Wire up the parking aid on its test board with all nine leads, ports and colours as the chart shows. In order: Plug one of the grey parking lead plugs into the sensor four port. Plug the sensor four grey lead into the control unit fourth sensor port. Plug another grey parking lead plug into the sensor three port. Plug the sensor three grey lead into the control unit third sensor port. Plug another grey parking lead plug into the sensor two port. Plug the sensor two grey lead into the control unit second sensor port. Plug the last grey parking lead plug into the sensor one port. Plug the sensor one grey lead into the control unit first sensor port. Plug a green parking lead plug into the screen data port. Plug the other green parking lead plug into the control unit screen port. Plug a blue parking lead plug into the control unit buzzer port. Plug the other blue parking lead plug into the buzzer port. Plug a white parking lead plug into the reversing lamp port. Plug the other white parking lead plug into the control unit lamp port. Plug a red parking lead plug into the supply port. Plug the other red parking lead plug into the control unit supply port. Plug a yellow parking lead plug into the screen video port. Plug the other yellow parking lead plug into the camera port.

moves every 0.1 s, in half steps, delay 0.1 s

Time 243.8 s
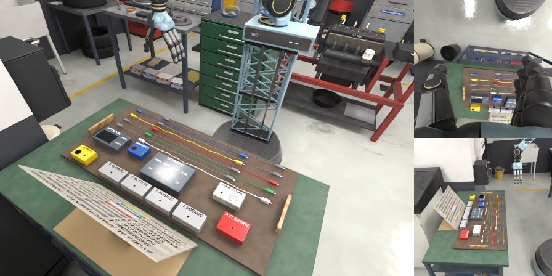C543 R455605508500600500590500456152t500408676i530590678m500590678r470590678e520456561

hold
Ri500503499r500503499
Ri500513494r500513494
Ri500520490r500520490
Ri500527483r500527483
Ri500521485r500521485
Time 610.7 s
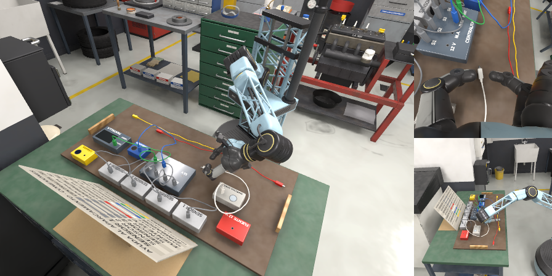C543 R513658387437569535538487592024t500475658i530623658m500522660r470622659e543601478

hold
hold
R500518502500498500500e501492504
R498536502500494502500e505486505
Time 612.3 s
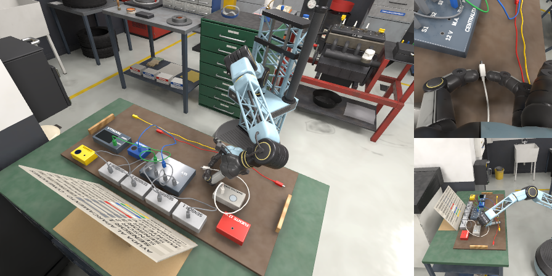C543 R512666387436569534535487593012t500480658i530623658m500515660r470623659e543601478

Rt500504500m500501500
Rt500504500
Rt500504500
R500502500t500502499i500501499m500494498r500501499
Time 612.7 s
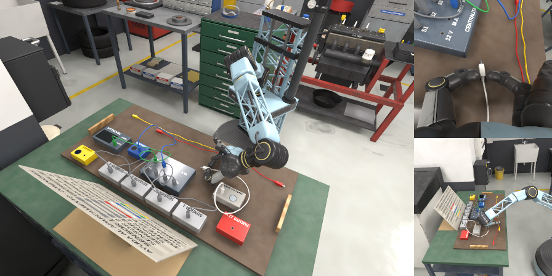C543 R512667387436569534535487593010t500484658i530623658m500516661r470623659e543601478

R500496500t500507495i500498502m500485492r500498501
R502488500t500512492i500494505m500476486r500494505
R502478500t500515491i500491507m500476485r500491507e499496504
R502472500i500491507r500492506e495498503
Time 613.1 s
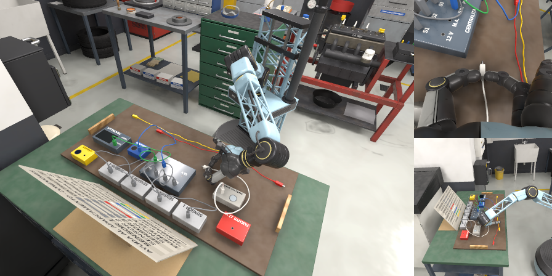C543 R513664387436569533535488593005t500484658i530616665m500512659r470615665e543600478

R502470500t500512493i500493505m500481489r500494504
R502468498t500509495i500495503m500485493r500496502
R502474500t500507496m500488494
R502482500i500501499r500503498
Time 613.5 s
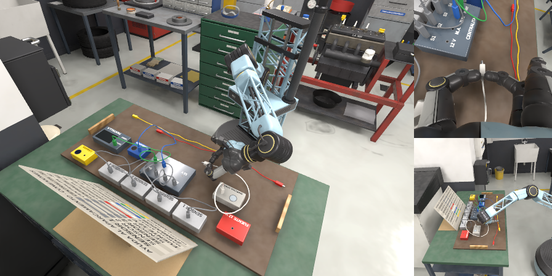C543 R513658387436569533535488593005t500484658i530603673m500512660r470602674e544599479

hold
hold
hold
hold
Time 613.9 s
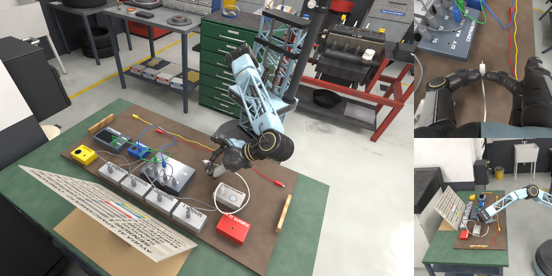C543 R513657387436569533535488593005t500484658i530602674m500512660r470603673e544598479

R500480500489506502500
R498456502479512504500
R497430504466518508500t500508495i500506496m500487493e513448531
R498420502458524509500t500510494m500485491e517438540
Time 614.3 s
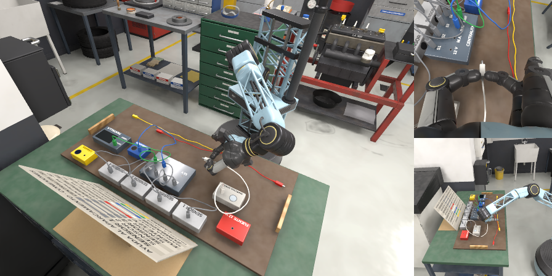C543 R513650387436571529542502591005t500484658i530602674m500512660r470603673e545593483

R498412500450528507500t500511493m500482489e513440543
R492408499446532507500t500513492m500480488
R488410498444532506500t500514491m500478486
R486414498444534504500t500515490m500476484
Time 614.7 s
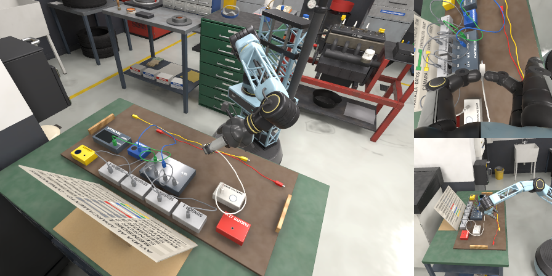C543 R512632386436576515560536572005t500484658i530603674m500512660r470604673e547581492

R482424499445534502500r500504497
R480434497443534500500
R476442496443534498500
R472450495446534496500e486470544
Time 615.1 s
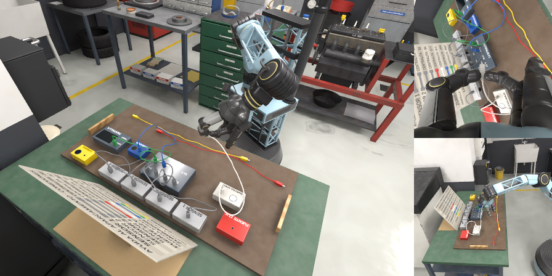C543 R508618385438578500573558535005t500484658i530603674m500512660r470602674e547573501

R469466492446534495500
R467476492445532492500
R465486492445532490500
R463496493445534488500
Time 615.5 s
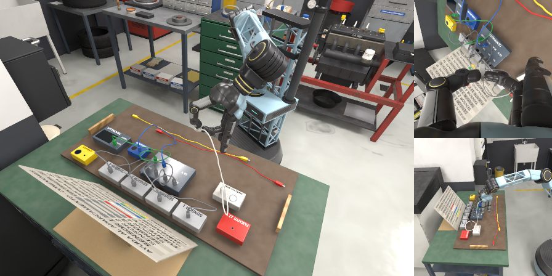C543 R502612383439578487579561498005t500484658i530603674m500512660r470602674e545569507

R459512491446534486500
R457522490446532484500
R455534492446532482500
R455544492447532480500e477488539
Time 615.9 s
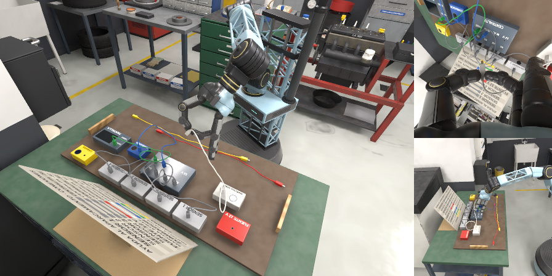C543 R493616381442576470578541452005t500484658i530603674m500512660r470602674e541564517

R457560492449530479500e476492534
R459576493451528479500e479496527
R465590494459524481500
R472598497466518484500
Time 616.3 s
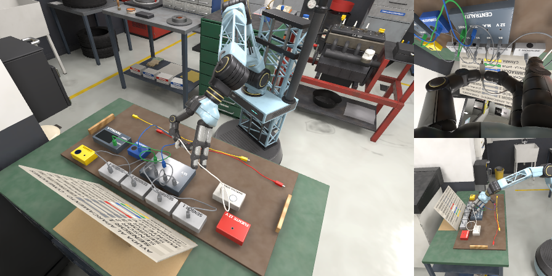C543 R484630379444571457568509427005t500484658i530603674m500512660r470602674e537563522

R478594498476512488500
R488582500485506493500
R494562499492502497500
R498546500496502497500
